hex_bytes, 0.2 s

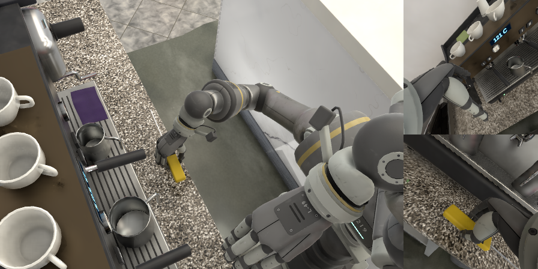R -31 915 419, 7 98 -16, -86 -2 -51, 26, tips 15 18 104, 17 57 105, 3 56 105, -11 55 102, -23 53 92. L 105 460 114, 0 100 0, 89 0 45, 81, tips 13 10 103, 18 -89 104, 3 -89 105, -11 -90 102, -24 -88 86. Camera 986, 5 87 49, 100 -6 0

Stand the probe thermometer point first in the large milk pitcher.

90285E5FD78B94B824DD37F97EE80D80080D80080080080080A81280B800800800800800800800800800000800800800800800800800800800800800800800800800
